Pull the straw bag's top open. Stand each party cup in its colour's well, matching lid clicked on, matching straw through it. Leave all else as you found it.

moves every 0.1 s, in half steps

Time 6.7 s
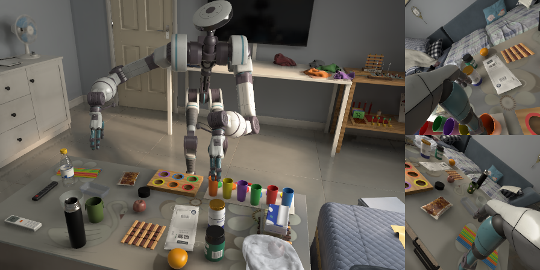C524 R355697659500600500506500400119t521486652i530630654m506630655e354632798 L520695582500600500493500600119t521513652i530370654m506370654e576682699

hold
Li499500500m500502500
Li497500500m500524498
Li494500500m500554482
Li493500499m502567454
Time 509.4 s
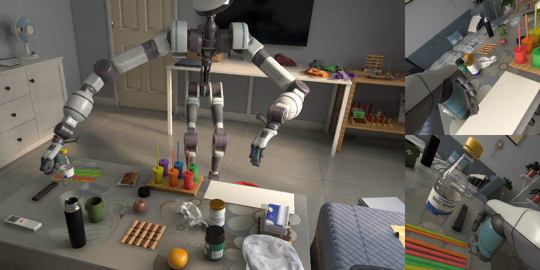C524 R298729617488597478472476407000t524544634i527572636m509554593e352611731 L575686593500600500559500581021t521463653i530421655m506421655e646628712

R521496448497512503500
R520496452499514502500
R522498459500514500500e522542500
R523502468503512497500e523546502
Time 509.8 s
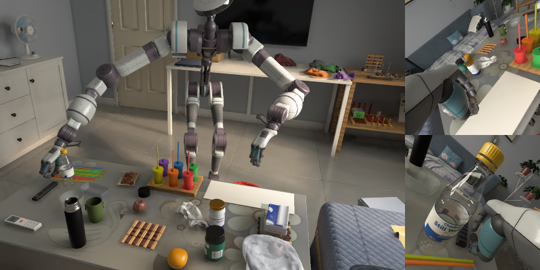C524 R303729608486597480463476410000t524545634i527572636m509554593e355617729 L575686593500600500559500581021t521463653i530421655m506421655e646628712

R524504475504510495500e523544502
R520502480506508496500e521538501
R507498492507504498500e519536505
R494494500508500501500e518532509
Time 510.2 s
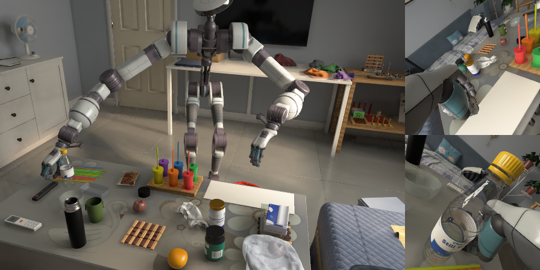C524 R306729605488598485458481411000t524545634i527572636m509554593e359625730 L575686593500600500559500581021t521463653i530421655m506421655e646628712

R486492508509498503500e515532510
R486494516510496502500e515530512
R485498524509496499500e516530514
R482500530507496498500e515530516
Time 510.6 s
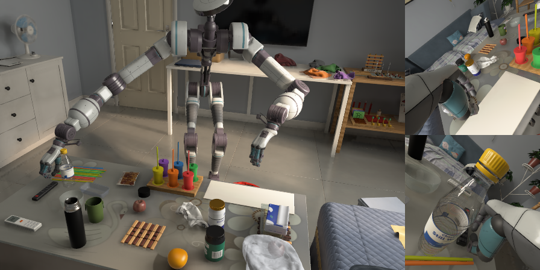C524 R303728609488599491461487409000t524545634i527572636m509554593e363632732 L575685593500600500559500581021t521463653i530421655m506421655e646628712

R483502534508494496500e515528516
R482502538508492496500e515526516
R482504542506492496500e515526518
R483506545506492496500e514526520
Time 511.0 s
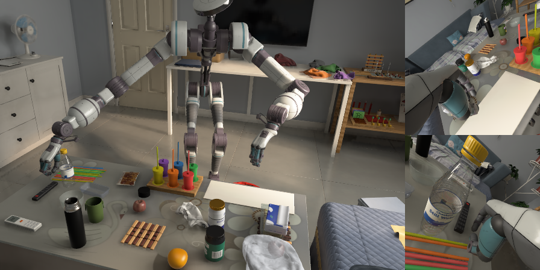C524 R299728618492600495466493406000t524545634i527572636m509554593e366637736 L575686593500600500559500581021t521463653i530421655m506421655e646628712

R483506547504492495500e512524519
R483506547502492494500e512522519
R484506549501492496500e512520519
R484506548501490496500e514516520
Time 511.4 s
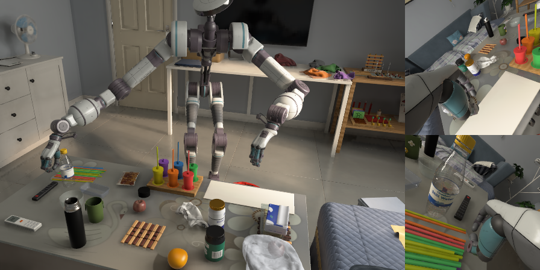C524 R296729628496600496472495404000t524545634i527572636m509554593e368642741 L575685593500600500559500581021t521463653i530421655m506421655e646628712

R486506548501490496500e510516519
R486506544499492497500e508516518
R489504541499494497500e509514516
R490504537499494497500e508512514
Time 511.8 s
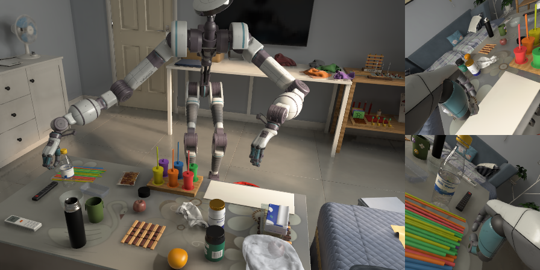C524 R293730638498600495477495403000t524545634i527572636m509554593e371646745 L575685593500600500559500581021t521463653i530421655m506421655e646628712

R490502533498494499500e506510513
R491506529498496499500e507508511
R493504523498496499500e504506508
R496502518e502504505
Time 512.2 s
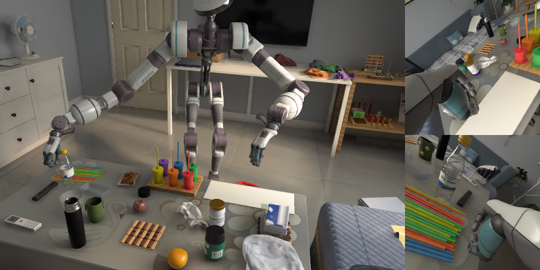C524 R292731643499600493481493402000t524545634i527572636m509554593e372648747 L575686593500600500559500581021t521463653i530421655m506421655e646628712

R498500510e500502504
R499498504
hold
hold
hold
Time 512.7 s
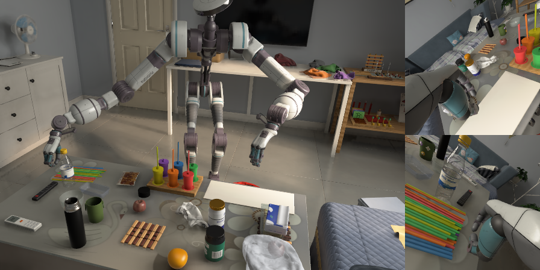C524 R292731644499600493481493402000t524545634i527572636m509554593e372648748 L575686593500600500559500581021t521463653i530421655m506421655e646628712

R505514498
R510530495
R515538495
R515534495
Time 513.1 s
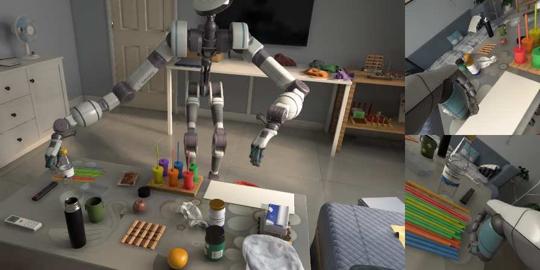C524 R294737643499600493481493402000t524545634i527572636m509554593e374649746 L575686593500600500559500581021t521463653i530421655m506421655e646628712

R514524497
R509510499
hold
R502500501
